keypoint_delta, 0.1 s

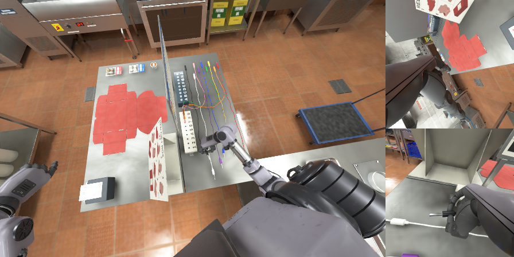R 85 808 149, 2 92 -40, -100 5 7, 0, tips 13 35 108, 22 56 109, 5 43 65, -12 41 57, -27 38 53. L -573 490 19, -77 49 40, -59 -33 -74, 71, tips 15 12 123, 26 -104 124, 5 -44 74, -11 -40 66, -27 -37 59. Base. Head -34 69. Camera 843, 0 93 36, 100 0 0

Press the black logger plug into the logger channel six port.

R496463515486511528486508527t504511495i499490495m500501498r500500499l500500499 L500500500498499497503502504t500500500i500500500m500500500r500501500l500500500 B500500500
